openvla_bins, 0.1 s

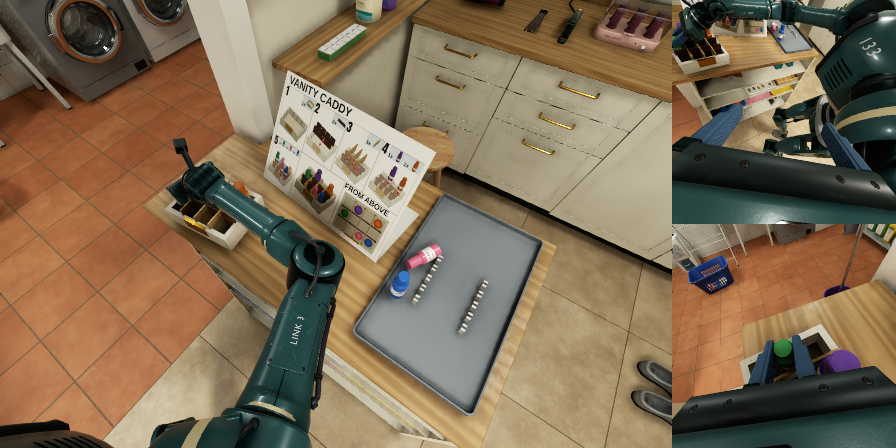R -378 -106 791, -56 -11 82, 68 -62 38, 24. L -602 167 327, 81 21 55, 24 74 -63, 110. Base. Camera 1542, -1 -54 -84

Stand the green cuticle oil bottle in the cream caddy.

128 128 128 127 128 128 0 128 128 128 128 128 128 255 128 128 128
